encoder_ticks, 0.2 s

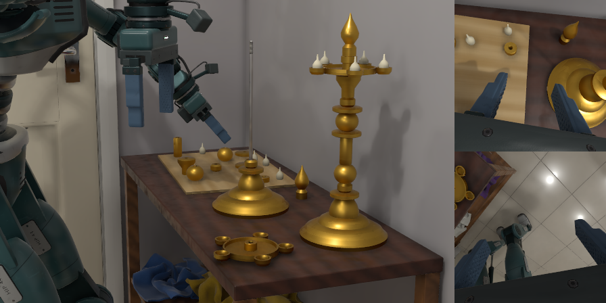R joints 93 95 -87 129 -86 95 -127, 301 -389 1020, 1 0 -100, -33 -94 -1, 110. L joints 49 61 -83 125 16 -67 83, 441 237 858, 64 3 -77, 6 -100 1, 58. Torso joints 424. Base. Camera 341 -1462 1199, 6 97 -22, 100 -7 0
3107,3134,1063,3517,1069,3127,604,110,2604,2746,1100,3476,2229,1281,2994,58,424,0,0,2048

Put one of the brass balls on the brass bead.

3107,3134,1063,3517,1068,3127,605,110,2572,2823,1117,3459,2221,1335,3025,58,424,0,0,2048
